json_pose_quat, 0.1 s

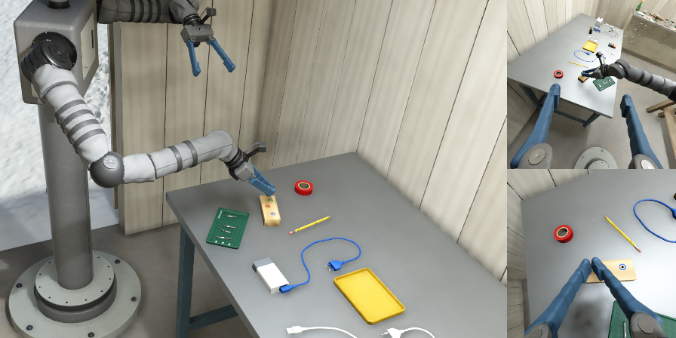R 718 -284 72, 69 14 -71, 19 -98 -1, 2. L 512 -41 356, 47 -69 -55, -78 -62 11, 124. Camera 534 -1818 1189, 7 83 -56, 99 -1 11
{"right": {"position": [0.718, -0.284, 0.072], "rotation": [0.040, -0.920, -0.084, -0.380], "gripper": 0.002}, "left": {"position": [0.512, -0.041, 0.356], "rotation": [0.248, 0.804, -0.360, 0.403], "gripper": 0.124}}

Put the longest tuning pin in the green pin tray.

{"right": {"position": [0.709, -0.290, 0.087], "rotation": [0.081, -0.926, 0.014, -0.368], "gripper": 0.000}}
